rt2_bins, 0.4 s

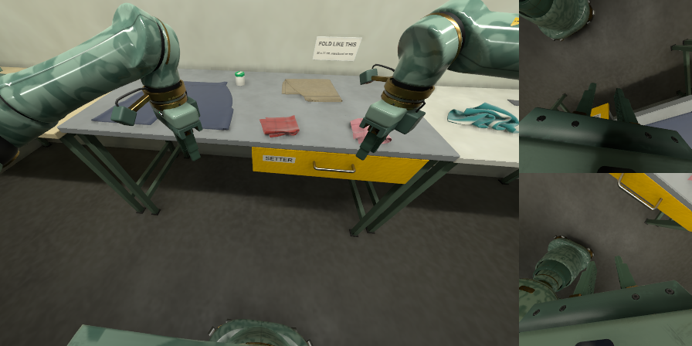R 517 -216 1005, 1 1 -100, 65 -76 0, 34. L 482 205 998, -1 -1 -100, 63 77 -2, 34. Base. Head 6 49. Camera 185 8 1276, 66 6 -75, 10 -100 0

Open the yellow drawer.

0 132 123 101 119 106 160 175 128 128 128 128 128 128 177 128 128 128 128 128
